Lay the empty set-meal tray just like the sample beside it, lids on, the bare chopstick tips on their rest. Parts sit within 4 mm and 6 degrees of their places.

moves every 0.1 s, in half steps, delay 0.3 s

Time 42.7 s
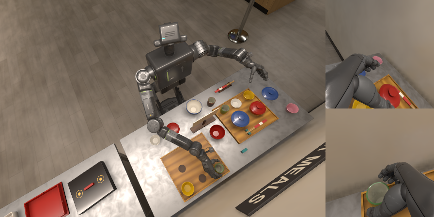C565 R568778260575566496499496400074t515502625i521591625m504592625r487591622l472592608e464744327 L649742402508550414400500490096t515510624i521397625m504397625r487396622l472398603e587763498

R498474504i500497500m500498500r500498500l500497501
R502450510502496498500t500505500i500492500m500492500r500493500l500492501
R509428530504488496500t500510500i500487500m500488500r500489500l500488501
R516432557508478496500i500487500m500488500r500488500
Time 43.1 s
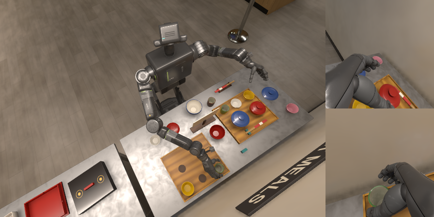C565 R568776260575566496499496400074t515502625i521591625m504591625r487591622l472592608e464743327 L649742402508550414400500490096t515510624i521397625m504397625r487396622l472398603e587763498

R523450581510470494500t500509500i500488500m500488500r500488500l500496498
R528480593512466494500t500509500i500495500m500489500r500489500l500494499
R530506599514462495500t500509500i500495500m500495500r500494500l500497500
R532524601516462495500t500502500i500499500r500497500l500495500
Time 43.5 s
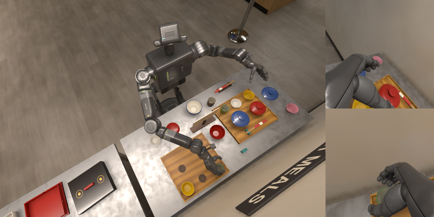C565 R570763268576565506508500400051t515511625i521576625m504578626r487579622l473579610e460739324 L649742402508550414400500490096t515510624i521397625m504397625r487396622l472398603e587763498

R530538599516464495500t501510498i500491499m500496499e506524510
R532546597516466497500t500503500i500498500m500498500l500499500e515530515
R530548593516466499500t500508499i500498500m500498500l500499500
R530546591514466499500t499500500i500503500m500501500
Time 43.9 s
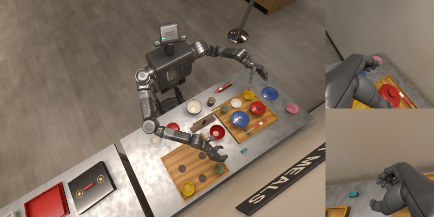C565 R577766291573560533535509407034t515521625i521569625m504570625r487570622l473573609e459741325 L649742403508550414400500490096t515510624i521397625m504397625r487396622l472398603e587763498

R523538573512472498500i500502500
R516528555508480498500
R507514528504490500500
hold
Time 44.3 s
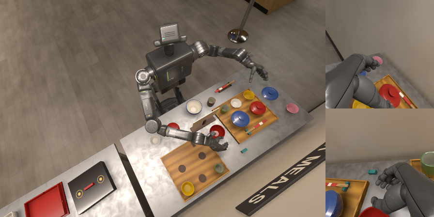C565 R583774308565555552553517417028t515525624i521568625m504569625r487570622l473572609e464746328 L649742403508550414400500490096t515510624i521397625m504397625r487396622l472398603e587763498

hold
hold
R498520498t500504500i500496500m500496500r500496500l500496500
R498540498502500500500t501510498i500496499m500498499
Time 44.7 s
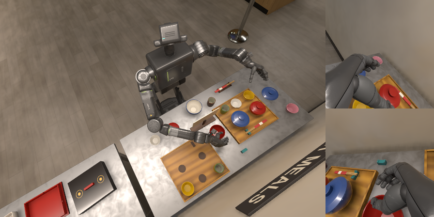C565 R584777313561554558558519421030t515524624i521569625m504569625r487570622l473572609e465748329 L649742403508550414400500490096t515510624i521397625m504397625r487396622l472398603e587763498

R498558500t500501500i500499500m500499500r500498500l500499500
R498556500t501503500i500499500m500499500r500499500l500499500
R496550500t502516495i499491498m500495499
R496536500t500501500i500501500m499500500
R498516500t501510497i500495499m500497499
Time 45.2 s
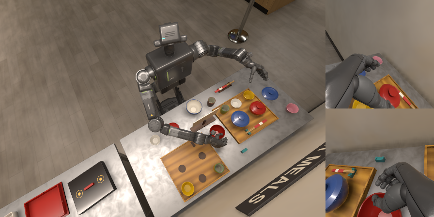C565 R584785313561553558558520421023t515529624i521566625m504567625r488567622l473569609e466752332 L649742403508550414400500490096t515510624i521397625m504397625r487396622l472398603e587763498

Rt499490503i500504502m500501501
Ri500502501
hold
hold
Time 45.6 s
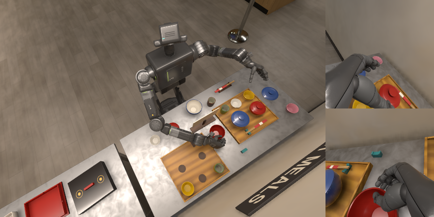C565 R584792313561553558558520421010t516538622i521562624m504564624r488566622l472568609e467754333 L649742403508550414400500490096t515510624i521397625m504397625r487396622l472398603e587763498

Rt500505500i500495500m500495500r500494500l500495500
Rt500505500i500496500
Rt500505500i500495500m500495500r500494500l500494500
Rt500504500i500495500m500495500r500494500l500494500
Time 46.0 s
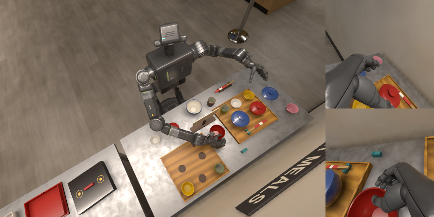C565 R584792313561553558558520421021t515529624i521565625m504565625r488566622l472568609e467754333 L649742403508550414400500490096t515510624i521397625m504397625r487396622l472398603e587763498

Rt500504500i500495500m500495500r500494500l500494500
Rt500504500i500495500m500495500r500494500l500494500
Rt500504500i500495500m500495500r500495500l500494500
Rt500504500i500495500m500495500
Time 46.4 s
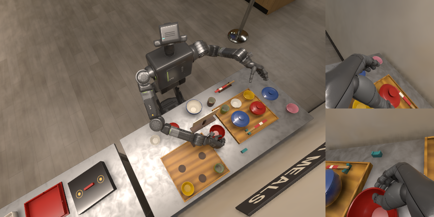C565 R584792313561553558558520421006t515536624i521557625m504557625r487556622l472558609e467754333 L649742403508550414400500490096t515510624i521397625m504397625r487396622l472398603e587763498

R494488496t500504499i500498499m500499499r500496499l501496500
R488466492500502500500t501512495i500495497m500497497
R473440479500506498500t502520492i499492496m501495497
R455424466500512498500t502520491i499491496m501493497r501497499
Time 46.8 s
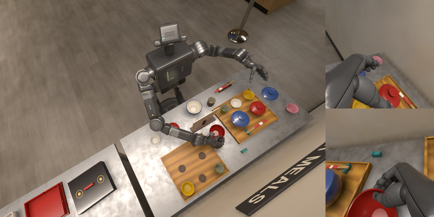C565 R584792313561553558558520421001t515537625i521553626m504554626r487551622l472553610e467753333 L649742403508550414400500490096t515510624i521397625m504397625r487396622l472398603e587763498

R436426451498516500500t502519492i499490496
R424440441498518500500
R415462435500520500500m500493497
R411478430500522498500
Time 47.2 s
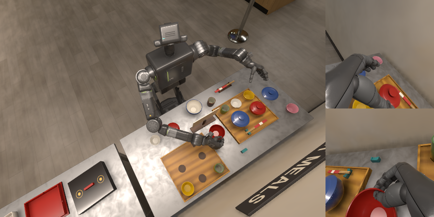C565 R578780308565553554554519418000t515540624i521553625m504554625r488549621l473551610e457748328 L649742403508550414400500490096t515510624i521397625m504397625r487396622l472398603e587763498

R409490428500522498500
R409496428500522498500
R407500428500522500500
R409502428498522500500
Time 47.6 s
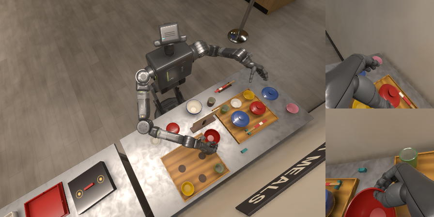C565 R562773295572554544541518411000t515540624i521553625m504554625r488549621l473551610e442745326 L649742402508550414400500490096t515510624i521397625m504397625r487396622l472398603e587763498

R409504428498522500500
R411502430500522500500
R407502428500524500500
R409502428498524500500
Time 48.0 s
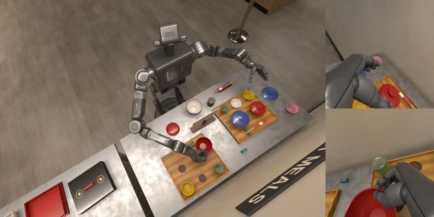C565 R545774280578554532528517405000t515540624i521553625m504554625r488549621l473551610e430744327 L649742403508550414400500490096t515510624i521397625m504397625r487396622l472398603e587763498

R409506428498524500500
R411506428500522500500
R415516433500522500500
R417532435498520500500
